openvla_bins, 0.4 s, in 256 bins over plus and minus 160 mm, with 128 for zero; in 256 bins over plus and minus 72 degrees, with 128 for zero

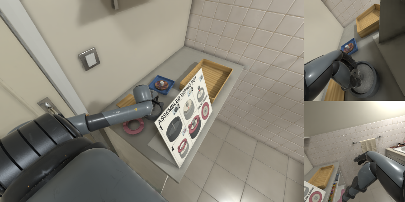R 499 141 295, -24 -18 95, 89 -44 14, 96, tips 17 -13 122, 29 106 123, 6 107 125, -18 107 121. L 7 24 794, 1 65 76, -31 72 -62, 36, tips 17 -21 123, 26 -73 125, 6 -73 124, -13 -40 66. Base. Head 38 49. Camera 695, 0 -65 -76

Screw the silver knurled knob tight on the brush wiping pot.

128 128 128 128 128 128 255 128 128 128 128 128 128 128 128 128 128 128 128 128 128 129 128 128 128 85 128 126 128 128 131 128 128 130 128 128 128 128 128 128 128 128 128
